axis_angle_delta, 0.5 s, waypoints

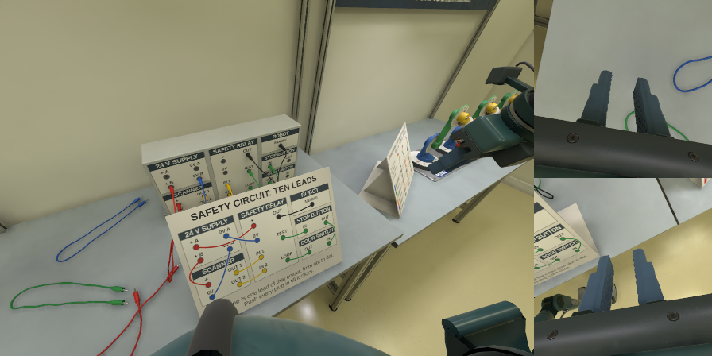R 337 -416 361, 42 0 -91, 1 -100 1, 22. L 480 661 135, 46 12 -88, 29 -96 2, 25. Base. Head -12 40. Camera 113 -17 585, 75 -16 -64, -21 -98 0

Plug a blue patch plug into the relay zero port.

right position: 0.0 0.0 0.0
left position: 0.0 0.0 0.0; rotation: 0.91 0.13 0.38 0.1
base: -1.0 0.5 -7.4
